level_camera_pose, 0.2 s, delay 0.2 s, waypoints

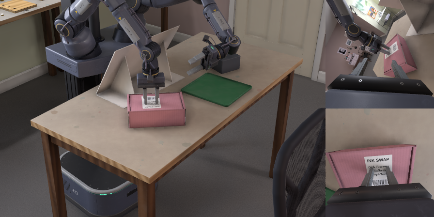R -52 1005 1824, 0 100 0, -100 0 -9, 36. L 118 895 1920, -82 24 -51, -4 88 48, 70. Base. Camera 1897, 0 50 87, 100 0 0
R487751706500600500400500491036 L530724730418524449496588548070 B500500500

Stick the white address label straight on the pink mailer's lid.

R486749711500600500400500491036 L529724730418524449496588548070 B500501500
